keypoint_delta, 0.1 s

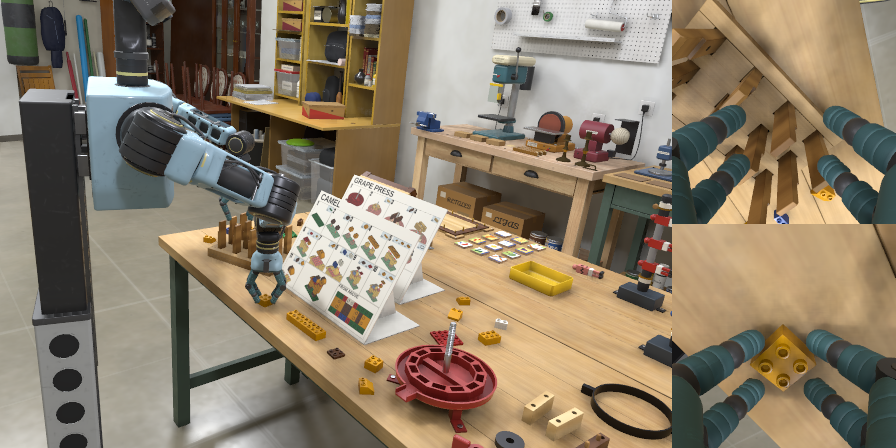R -141 695 1372, 0 100 0, 100 0 7, 25, tips 19 -20 131, 19 22 131, -19 21 131, -19 -21 131. L -256 552 1622, 0 100 0, -96 0 -27, 47, tips 19 32 131, 19 -32 131, -19 -31 131, -19 32 131. Base. Camera 1501, 2 33 94, 100 -7 0

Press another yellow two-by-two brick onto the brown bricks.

R499504500510500501491500499t500506500i500496500m500495500r500505500 L500500500496500499504500501t500500500i500499499m500500500r500500500 B500500500
